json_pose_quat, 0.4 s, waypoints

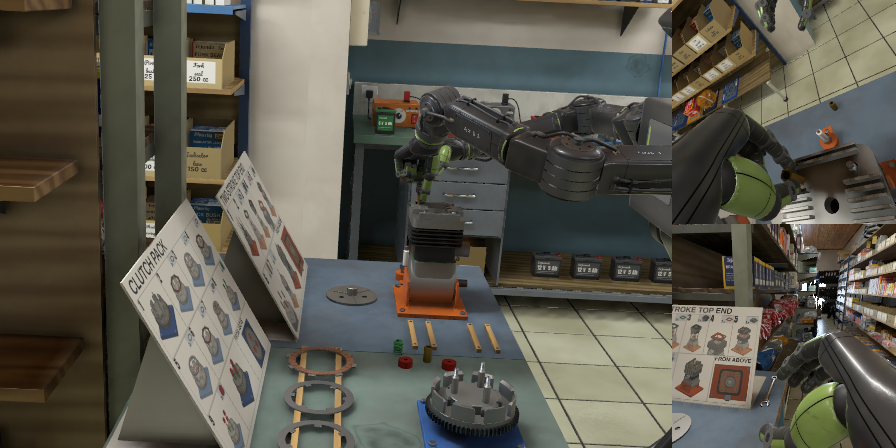R 540 -321 215, 48 62 -62, 86 -17 49, 47, tips 15 16 124, 21 78 126, 4 78 126, -13 78 122, -28 80 109. L 559 -35 224, -1 0 -100, -28 96 1, 0, tips 15 -37 124, 19 -58 125, 7 -44 65, -10 -41 58, -21 -40 53. Base. Camera 733 1591 611, 0 -96 -27, -100 -1 5
{"right": {"position": [0.540, -0.321, 0.215], "rotation": [0.052, -0.630, -0.644, -0.431], "gripper": 0.047, "thumb": [0.015, 0.016, 0.124], "index": [0.021, 0.078, 0.126], "middle": [0.004, 0.078, 0.126], "ring": [-0.013, 0.078, 0.122], "little": [-0.028, 0.080, 0.109]}, "left": {"position": [0.559, -0.035, 0.224], "rotation": [0.005, 0.140, -0.990, -0.003], "gripper": 0.000, "thumb": [0.015, -0.037, 0.124], "index": [0.019, -0.058, 0.125], "middle": [0.007, -0.044, 0.065], "ring": [-0.010, -0.041, 0.058], "little": [-0.021, -0.040, 0.053]}, "base": [0.000, 0.000, 0.000]}

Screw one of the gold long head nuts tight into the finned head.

{"right": {"position": [0.540, -0.322, 0.215], "index": [0.021, 0.077, 0.126]}, "left": {"position": [0.559, -0.037, 0.225], "rotation": [0.003, -0.058, -0.998, 0.002], "thumb": [0.014, -0.035, 0.124], "index": [0.018, -0.060, 0.125]}}
